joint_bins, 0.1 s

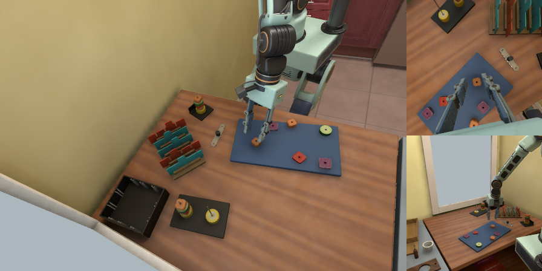R joints 2 20 30 127 -41 27 63, 444 152 101, 28 -2 -96, -5 -100 0, 43. Torso joints 305. Base. Camera 794 404 689, -32 -51 -80, -67 72 -19

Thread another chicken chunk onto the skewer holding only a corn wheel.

121 132 121 130 119 123 138 79 128 128 128 128
